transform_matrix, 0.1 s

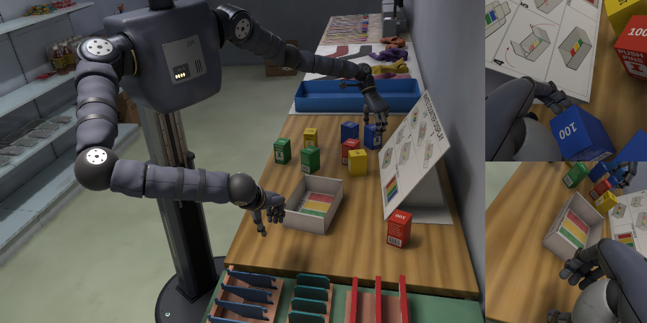R 454 -53 131, 5 7 -100, -36 93 5, 39, tips 15 19 124, 21 74 125, 4 74 125, -12 74 122, -21 38 54. L 307 686 87, 0 0 -100, -93 37 0, 68, tips 15 -6 124, 24 -88 125, 7 -88 125, -10 -40 66, -22 -39 60. Base. Camera 1106 -624 825, -68 54 -49, 67 74 -12
right matrix: -0.932 -0.360 0.047 0.454 -0.356 0.932 0.071 -0.053 -0.069 0.049 -0.996 0.131; gripper: 0.039; thumb: 0.015 0.019 0.124; index: 0.021 0.074 0.125; middle: 0.004 0.074 0.125; ring: -0.012 0.074 0.122; little: -0.021 0.038 0.054
left matrix: -0.371 -0.929 0.000 0.307 -0.929 0.371 -0.002 0.686 0.002 -0.001 -1.000 0.087; gripper: 0.068; thumb: 0.015 -0.006 0.124; index: 0.024 -0.088 0.125; middle: 0.007 -0.088 0.125; ring: -0.010 -0.040 0.066; little: -0.022 -0.039 0.060
base: 0.000 0.000 0.000

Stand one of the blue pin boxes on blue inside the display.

right matrix: -0.932 -0.360 0.047 0.454 -0.356 0.932 0.071 -0.053 -0.069 0.050 -0.996 0.131; middle: 0.004 0.073 0.125
left matrix: -0.371 -0.929 0.000 0.307 -0.929 0.371 -0.002 0.686 0.002 0.000 -1.000 0.085; gripper: 0.057; thumb: 0.015 -0.010 0.124; index: 0.024 -0.084 0.125; middle: 0.007 -0.083 0.125; ring: -0.010 -0.040 0.067; little: -0.021 -0.040 0.059
